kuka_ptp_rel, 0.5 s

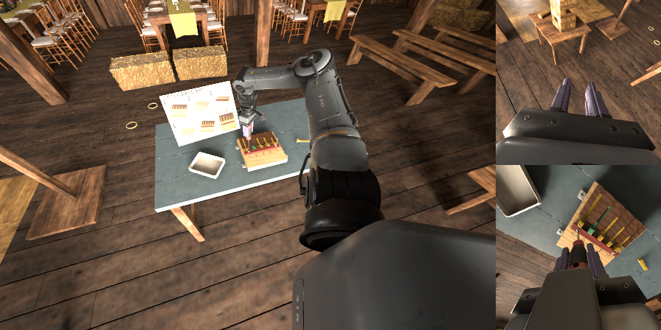R joints -8 101 -23 71 -64 21 92, 292 -745 197, 0 1 -100, -31 -95 -1, 33. L joints 98 109 -131 75 -14 39 -119, 336 725 170, 76 -21 -62, -27 -96 0, 30. Torso joints 545. Head -80 53. Camera 173 -73 820, 11 -59 -80, -98 -18 0

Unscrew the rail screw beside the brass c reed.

R: PTP_REL {A1 -8.81, A2 8.74, A3 -5.26, A4 5.47, A5 15.73, A6 7.96, A7 -49.49}
R: GRIP(0.4)
L: PTP_REL {A1 -0.09, A2 0.03, A3 0.20, A4 0.05, A5 -0.12, A6 -0.02, A7 -0.03}
